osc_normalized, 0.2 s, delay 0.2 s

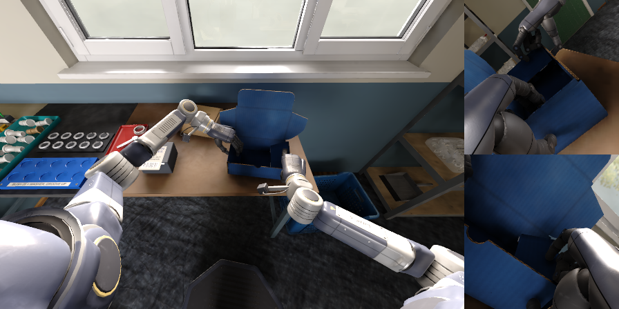R 506 -111 53, 51 2 -86, 86 4 51, 35, tips 15 14 113, 15 85 113, 6 44 69, -10 41 62, -22 40 56. L 550 91 51, -2 -34 -94, 10 94 -34, 28, tips 16 -28 123, 23 -72 125, 6 -70 125, -10 -41 60, -21 -39 57. Base. Head 10 50. Camera 106 14 575, 63 11 -77, 17 -99 0

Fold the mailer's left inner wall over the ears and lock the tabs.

[0.000, 0.000, 0.000, 0.000, 0.000, 0.000, 0.58, 0.000, 0.000, 0.000, 0.000, 0.000, 0.000, 0.000, 0.000, 0.000, 0.000, 0.000, 0.000, 0.000, 0.000, 0.000, -0.006, -0.015, -0.021, 0.164, -0.018, -0.037, 0.60, 0.001, -0.017, -0.006, 0.000, 0.009, 0.000, 0.000, 0.009, -0.006, 0.000, 0.000, 0.000, 0.000, 0.000, 0.000, 0.000, 0.000, 0.000, 0.000, 0.000]
